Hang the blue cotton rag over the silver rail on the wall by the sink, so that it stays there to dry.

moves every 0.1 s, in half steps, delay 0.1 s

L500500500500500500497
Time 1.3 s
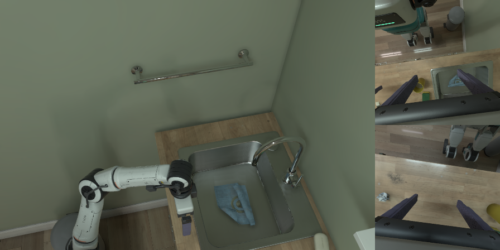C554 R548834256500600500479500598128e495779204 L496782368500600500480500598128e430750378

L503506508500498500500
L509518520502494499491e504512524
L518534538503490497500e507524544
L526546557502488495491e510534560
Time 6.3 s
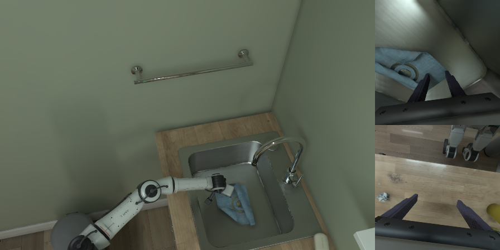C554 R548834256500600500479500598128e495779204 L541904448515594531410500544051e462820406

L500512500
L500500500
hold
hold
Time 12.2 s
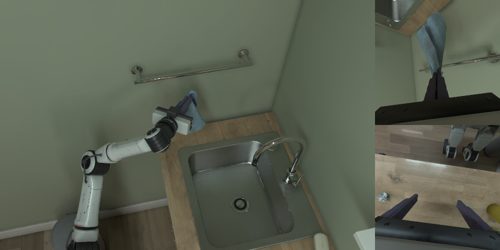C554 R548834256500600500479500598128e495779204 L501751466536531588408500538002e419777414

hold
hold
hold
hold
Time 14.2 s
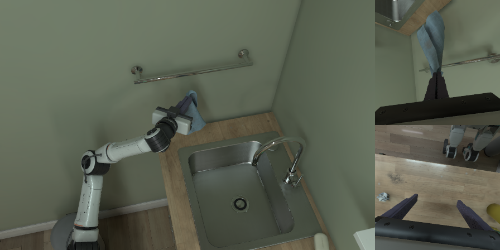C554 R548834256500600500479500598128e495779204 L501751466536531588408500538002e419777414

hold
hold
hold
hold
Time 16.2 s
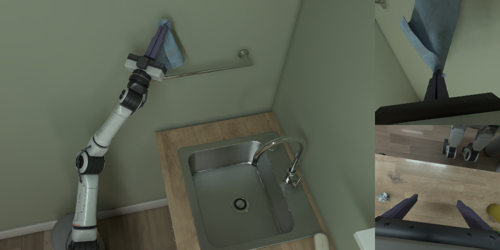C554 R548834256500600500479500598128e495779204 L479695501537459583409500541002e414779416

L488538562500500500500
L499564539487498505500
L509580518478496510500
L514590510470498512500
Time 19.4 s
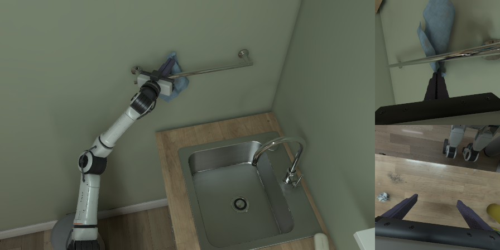C554 R548834256500600500479500598128e495779204 L485747513536514592407500536002e413787420

hold
hold
hold
hold
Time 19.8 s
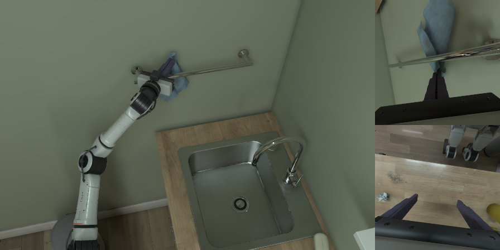C554 R548834256500600500479500598128e495779204 L485747513536514592407500536002e413787420

hold
hold
L504500486
L508500468502500499500
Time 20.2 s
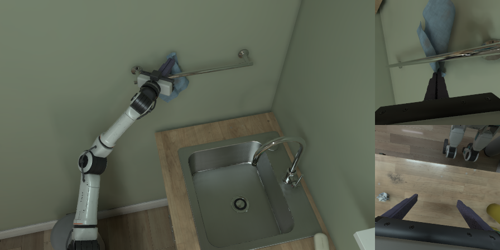C554 R548834256500600500479500598128e495779204 L485747511536514592407500536002e412787420

L512500449502498499500
L514504438502498499500
L516508431
L516514431502500499500
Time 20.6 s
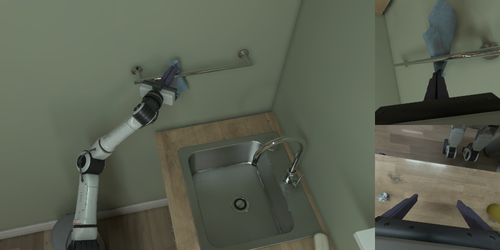C554 R548834256500600500479500598128e495779204 L488748498535512593407500535002e410789421

L512528443502498499500
L510546461
L505556485
L501558502
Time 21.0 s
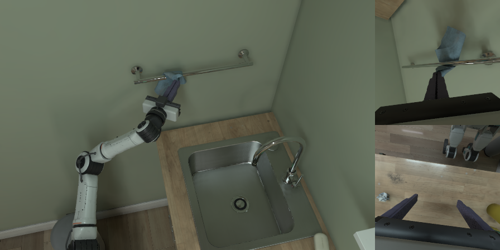C554 R548834256500600500479500598128e495779204 L490757489534510593406500534002e407795423

L499556509
L498550513
L498538513
L497528510
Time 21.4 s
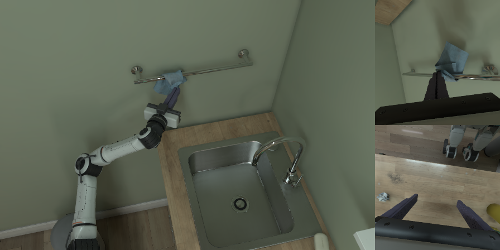C554 R548834256500600500479500598128e495779204 L490767492534510593406500535002e405802425

L499516504
hold
hold
hold
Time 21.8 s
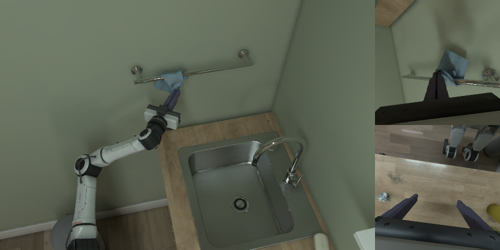C554 R548834256500600500479500598128e495779204 L490769492534511593406500535002e404804425

hold
hold
hold
hold
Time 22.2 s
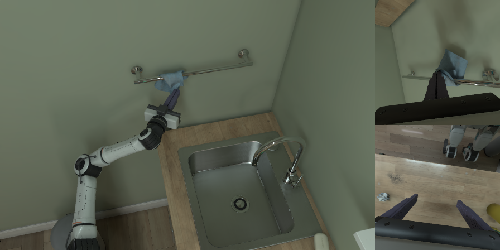C554 R548834256500600500479500598128e495779204 L490769492534511593406500535002e404803425

hold
hold
hold
hold
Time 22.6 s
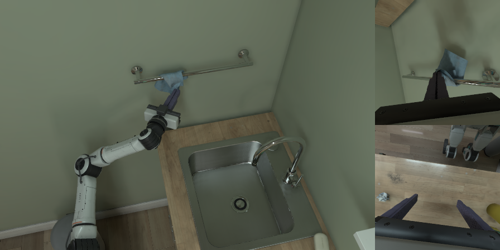C554 R548834256500600500479500598128e495779204 L490769492534511593406500535002e404803425

hold
hold
hold
hold
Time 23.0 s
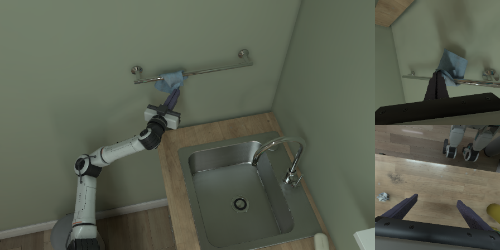C554 R548834256500600500479500598128e495779204 L490769492534511593406500535002e404803425

hold
hold
L500510500
L500518500
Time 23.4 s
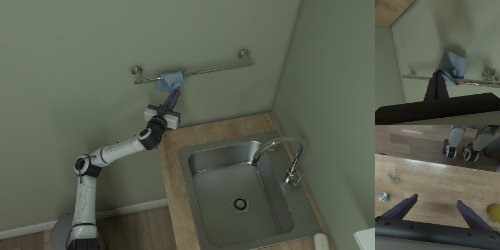C554 R548834256500600500479500598128e495779204 L490770492534511593406500535002e404804425

L500522500
L500520500500500500528
hold
hold
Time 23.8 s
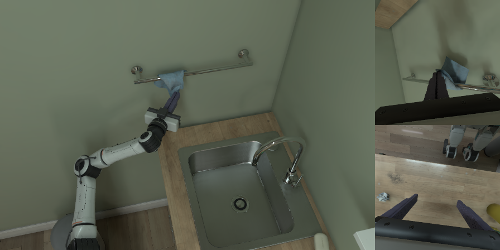C554 R548834256500600500479500598128e495779204 L490774492534510593406500534002e403806426

hold
L500500500
hold
L499500498500500500509
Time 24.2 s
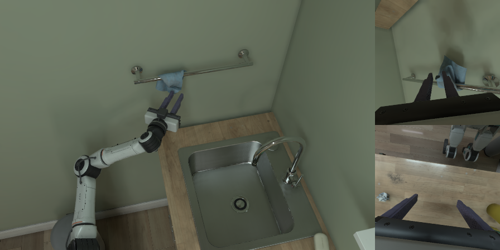C554 R548834256500600500479500598128e495779204 L490774492534510593406500534030e403806426

L495502485
L488506466500500500522
L486514448
L489526434500500500533
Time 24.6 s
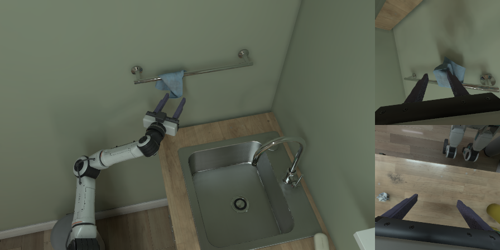C554 R548834256500600500479500598128e495779204 L487775485534510593406500535061e401809426

L507542434
L524556443500500500536
L537560453
L538556463498500501514
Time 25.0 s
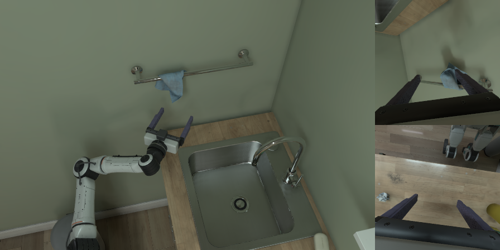C554 R548834256500600500479500598128e495779204 L492786472535510593406500535118e402810426

L529544475
L520528485
L508514493
hold
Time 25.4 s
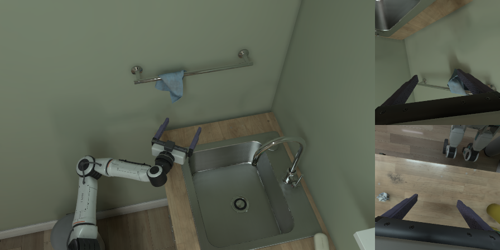C554 R548834256500600500479500598128e495779204 L496793468534510593406500535128e405808426

L500500500
hold
hold
L500500500
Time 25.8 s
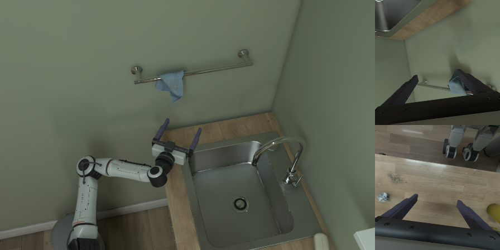C554 R548834256500600500479500598128e495779204 L496793468535511593406500535128e405808426

hold
hold
hold
hold
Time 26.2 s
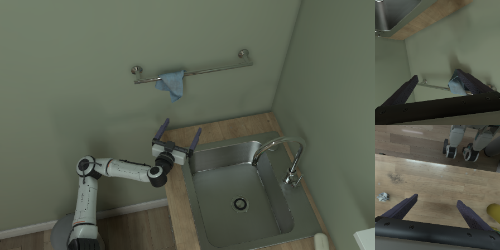C554 R548834256500600500479500598128e495779204 L496793468535511593406500535128e405808426

hold
hold
hold
hold
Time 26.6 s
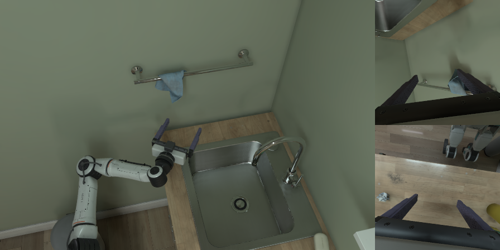C554 R548834256500600500479500598128e495779204 L496793468535511593406500535128e405808426

done
